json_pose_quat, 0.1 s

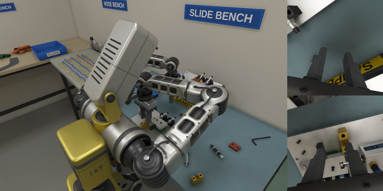R 253 65 92, -1 0 -100, 1 100 0, 36. L 462 102 87, 0 0 -100, 71 71 0, 31. Base. Camera -136 -461 659, 49 67 -55, 78 -62 -6
{"right": {"position": [0.253, 0.065, 0.092], "rotation": [0.007, -0.003, -1.000, 0.000], "gripper": 0.036}, "left": {"position": [0.462, 0.102, 0.087], "rotation": [0.002, -0.382, -0.924, 0.000], "gripper": 0.031}, "base": [0.000, 0.000, 0.000]}

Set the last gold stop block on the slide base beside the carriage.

{"right": {"position": [0.250, 0.006, 0.102], "rotation": [0.029, -0.030, -0.999, -0.002]}, "left": {"position": [0.462, 0.101, 0.087]}}
